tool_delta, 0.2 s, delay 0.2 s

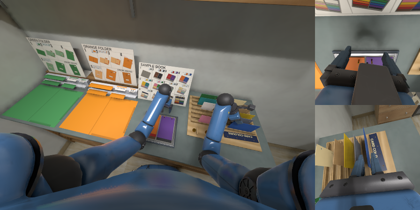R 510 590 306, 70 70 -17, -23 0 -97, 22. L 47 668 445, 2 100 8, 91 2 -41, 94. Base. Camera 731, 0 81 58, 100 0 0

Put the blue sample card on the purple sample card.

R489500510500500500500 L500500500 B500500500
